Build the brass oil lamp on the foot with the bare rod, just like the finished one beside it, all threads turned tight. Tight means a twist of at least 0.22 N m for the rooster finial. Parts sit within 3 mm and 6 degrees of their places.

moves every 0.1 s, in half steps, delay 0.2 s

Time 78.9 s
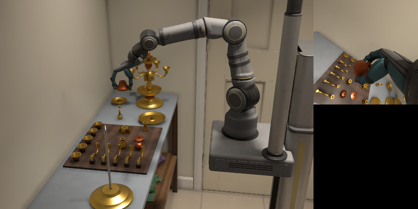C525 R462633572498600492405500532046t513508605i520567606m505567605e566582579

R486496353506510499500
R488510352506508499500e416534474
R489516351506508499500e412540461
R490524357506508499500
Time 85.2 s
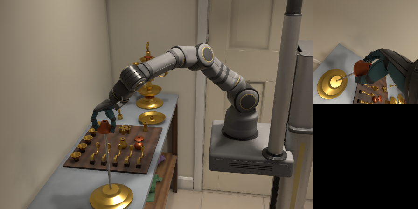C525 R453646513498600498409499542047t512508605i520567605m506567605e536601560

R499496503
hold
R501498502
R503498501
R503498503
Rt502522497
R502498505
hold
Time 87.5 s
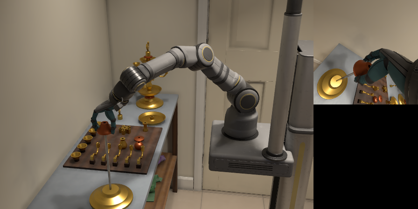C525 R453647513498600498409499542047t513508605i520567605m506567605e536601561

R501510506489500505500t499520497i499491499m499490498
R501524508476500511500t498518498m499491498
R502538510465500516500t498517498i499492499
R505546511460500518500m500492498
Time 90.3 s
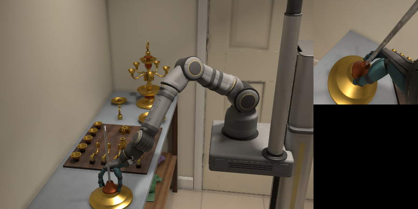C525 R453705513487595473409499542060t513502605i520575605m505575605e527612561

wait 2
R507488516
R515476533502500499500
R521458547507500497500
R524442553515500493500
R522428558522500490500
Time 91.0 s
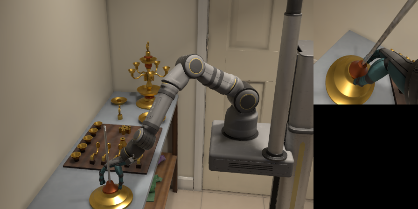C525 R455704516487595473409499542060t513502605i520576605m505575605e528610562

R520422563527500488500t500502500i500497500m500497500
R513426582525498488500t500507500i500491500m500492500
R504434601522496490500t500511500i500489500m500489500
R496444622516494491500t500510500i500495500m500495500
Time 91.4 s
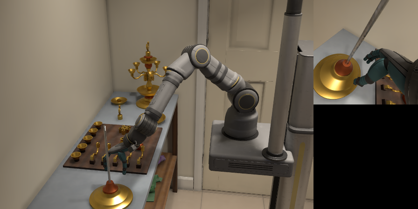C525 R458693525491598484409499542057t513503605i520574605m505573605e533602566

R488450637510492493500t500503500i500496500m500496500
R487456644508492494500t500503500
R486462647507492497500e536476560
R486466649505492498500t500507499i500496500m500496500
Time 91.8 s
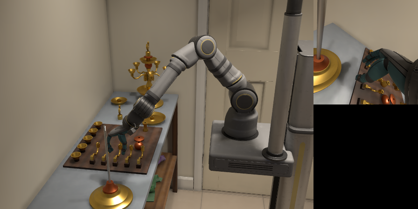C525 R457684546496600493408499538039t513513605i520565605m505565605e541594575

R487474651505494498500t500501500i500499500m500499500
R488480653504494498500
R492488651504494498500t500498500
R492496653i500501500m500501500
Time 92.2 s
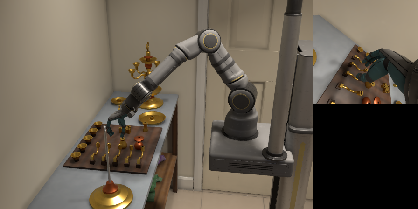C525 R455679569498600495406500535034t513516605i520563605m505563605e546592584

R497502653502496499500
R500510654e511520576
R503516652500496500500
R510520652
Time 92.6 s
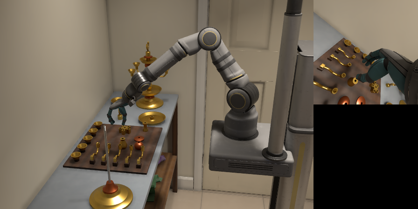C525 R454679593499600496405500533036t513515604i520563605m505564605e548593594

R516524651500496500500
R528526648502496499500
R536526646502496499500
R548528641502494499500
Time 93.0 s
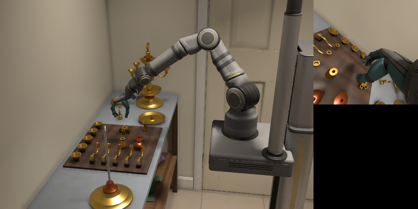C525 R456682616499600496405500531036t513515604i520564605m505564605e551598607

R557528639502494499500
R567530634502494499500
R576530628502494499500e571552575
R580532624502494499500
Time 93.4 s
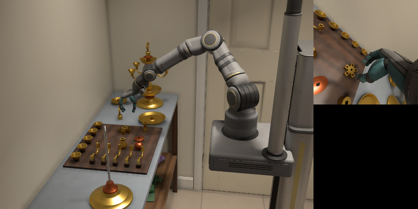C525 R463686635500600497404501528036t513515604i520564605m505564605e556602617

R584532622503492501500
R586532621503492501500
R585534620503492501500
R580542609504494500500
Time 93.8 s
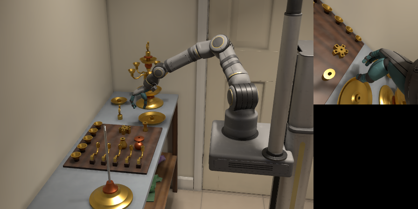C525 R475691655500600498403501525036t513515604i520564605m505564605e567611628

R569552594504494498500
R549558564
R528556533
R512540512
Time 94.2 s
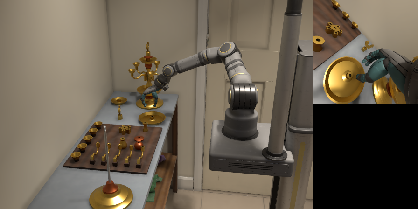C525 R489699673500600500402500521036t513515604i520564605m505564605e579623636

hold
hold
R499502498
hold
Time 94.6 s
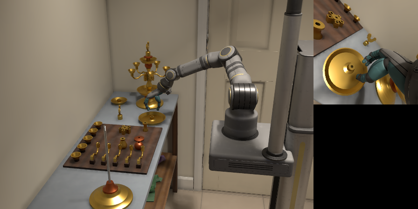C525 R490704674500600500402500521036t513515604i520564605m505564605e579626637

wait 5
R497500499
hold
hold
R499500498
hold
hold
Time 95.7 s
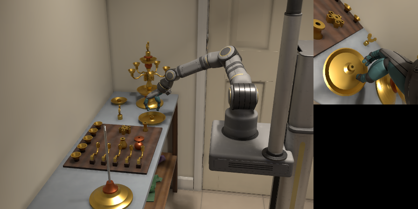C525 R490705674500600500402501521036t513515604i520564605m505564605e579626637

hold
R498510490
R494522481
R492534473
R491542471
R495542478
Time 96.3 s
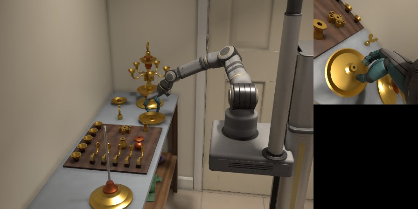C525 R490706672500600500402500521036t513515604i520564605m505564605e578626637

R496540486
R499528494
hold
hold
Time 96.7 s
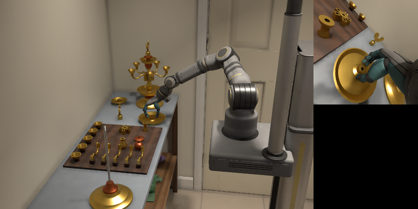C525 R489713669500600500402500521036t513515604i520564605m505564605e576627637

Rt500503500i500497500m500497500
Rt500505500i500495500m500495500
Rt500505500i500495500
Rt500505500i500495500m500495500
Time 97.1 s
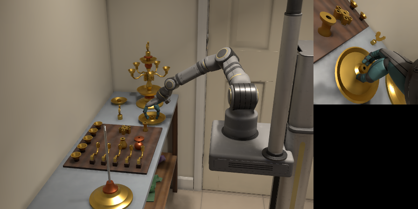C525 R489714669501600500402501521033t513516604i520562605m505562605e576628637

Rt500504500i500495500m500495500
Rt500504500i500495500m500495500
Rt500504500i500495500m500495500
Rt500504500i500495500m500495500
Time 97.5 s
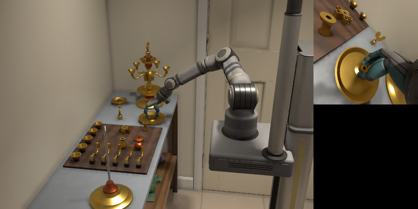C525 R489714669500600500402501521020t513522605i520555605m505555605e576628637

Rt500504500i500499500m500501500
Rt500504499i499498499m500498499
Rt501513496i499494498m500494497
Rt501515495i499492498m499492497
hold
Rt501514495i498492497m499491497
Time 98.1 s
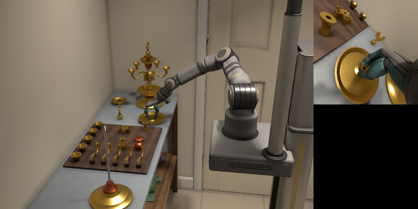C525 R489714669501600500402501521014t513526604i520552605m506553605e576628637

hold
Rm500492497
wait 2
R497476499e511494500
R498454495e514482496
R495428489501500502500t500516495e517462488
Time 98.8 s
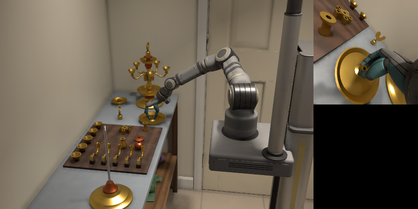C525 R489714669500600500402500521014t513525604i519551605m505552605e576628637

R492410477t500518494i499492497m500491496
R486398456501502502500t501520493i499490497m500490496
R479390435500504500500t502521492
R475388417500506500500m500489495
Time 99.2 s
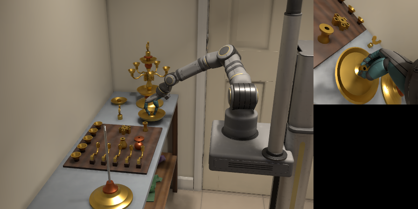C525 R488704667500600500402500521013t512526604i520551605m505552605e578620634

R470388406500508500500
R469390398500508500500
R468394391500508500500
R468398385501508502500
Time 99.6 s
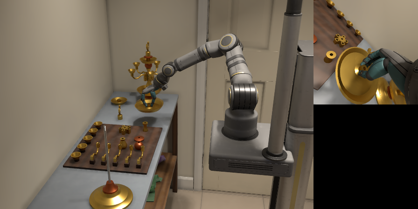C525 R485689657499600501403499523013t512526604i520551605m506553606e577608628

R468406381501508502500e488426411
R468412376501508502500
R468420372503508501500
R470428366503508501500
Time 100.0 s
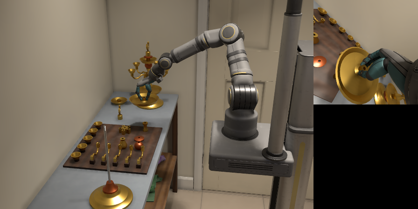C525 R479671637499600501404498528013t512526604i520551605m506553605e574592611

R468434363503508501500
R469440360503508501500
R469442360503508503500
R471444359503508503500
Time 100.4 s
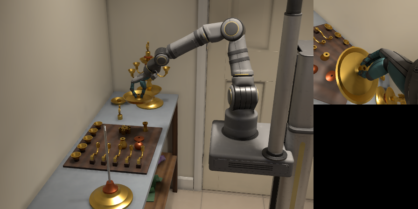C525 R474660617498600503405497532013t512526604i520551605m506553606e572584594

R471444359503508503500
R471442359503508501500
R473442358501508502500
R478444359500508500500
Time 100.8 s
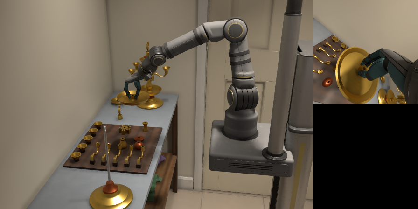C525 R470652595497600505407496536013t512526604i520551605m506553606e571582582

R482446359e464508512
R486446357497506499500t503520493
R487448356495506498500
R492448356
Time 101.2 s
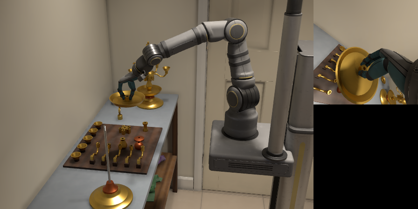C525 R467645575497600505408495540013t512526604i520551605m506553606e568582581

R495450357494504496500
R494456362494504496500
R492466372492504497500
R489484393
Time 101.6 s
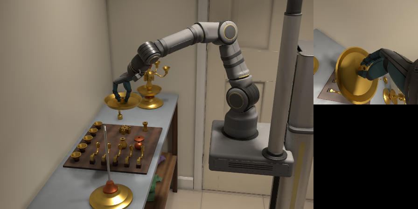C525 R465637553499600503409497542013t513526604i520551605m506553605e559585582

R488500420
R489506452
R494506476
hold
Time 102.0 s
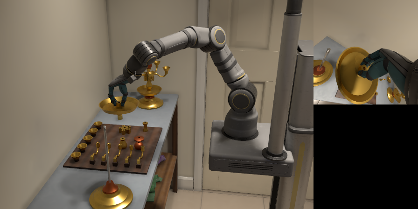C525 R463634534500600500410500544013t513526604i520551605m506553605e546590576

R500498500
hold
Rt504521492m498488494
hold
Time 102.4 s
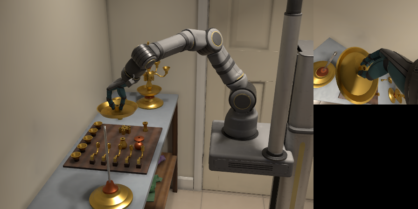C525 R463635531500600500410500544013t513526604i520551605m506553605e546591576

hold
hold
hold
Rt501521492m500490495
